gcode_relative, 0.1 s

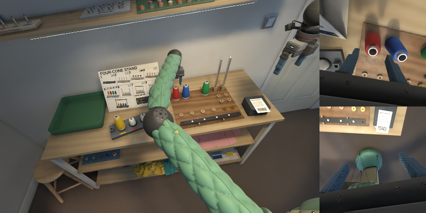R 579 -213 424, 0 0 -100, 0 -100 0, 110. L 1013 104 149, 0 0 -100, -28 -96 0, 57. Base. Camera 270 464 855, 64 -19 -75, -39 -91 -11

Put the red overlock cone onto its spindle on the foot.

T2 G91 G1 X0.2 Y-0.1 Z-3.9
